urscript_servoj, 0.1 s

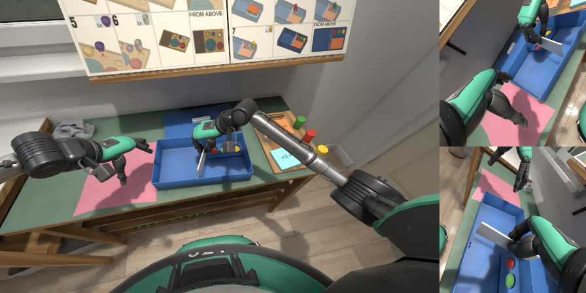R joints 34 30 -43 108 57 -69 -21, 435 -6 109, 3 5 -100, 35 94 6, 0, tips 14 38 124, 23 52 126, 5 53 125, -10 43 56, -22 42 51. L joints 28 81 -43 136 52 -49 30, 383 202 144, 0 0 -100, -87 50 0, 96, tips 15 12 123, 21 -106 124, 4 -106 125, -13 -107 122, -28 -104 102. Torso joints 282. Base. Head -8 49. Camera 113 -11 567, 58 -9 -81, -14 -99 1
servoj([0.5969, 0.5156, -0.7589, 1.8855, 0.9889, -1.2024, -0.3737]) # right
rq_move(255) # right
set_thumb([0.014, 0.038, 0.124]) # right
set_index([0.023, 0.052, 0.126]) # right
set_middle([0.005, 0.053, 0.125]) # right
set_ring([-0.010, 0.043, 0.056]) # right
set_little([-0.022, 0.042, 0.051]) # right
servoj([0.4867, 1.4125, -0.7479, 2.3753, 0.9116, -0.8623, 0.5234]) # left
rq_move(0) # left
set_thumb([0.015, 0.012, 0.123]) # left
set_index([0.021, -0.106, 0.124]) # left
set_middle([0.004, -0.106, 0.125]) # left
set_ring([-0.013, -0.107, 0.122]) # left
set_little([-0.028, -0.104, 0.102]) # left
set_torso([0.282])
set_base([0.000, 0.000, 0.0000])
set_head([-0.1404, 0.8558])

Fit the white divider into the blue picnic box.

servoj([0.6125, 0.5158, -0.7638, 1.8591, 1.0471, -1.2097, -0.4552]) # right
set_thumb([0.016, 0.053, 0.119]) # right
set_index([0.021, 0.043, 0.122]) # right
set_middle([0.006, 0.045, 0.121]) # right
set_ring([-0.011, 0.042, 0.056]) # right
set_little([-0.021, 0.041, 0.051]) # right
servoj([0.4863, 1.4134, -0.7478, 2.3769, 0.9104, -0.8623, 0.5250]) # left
set_base([0.000, 0.000, 0.0001])
set_head([-0.1424, 0.8531])
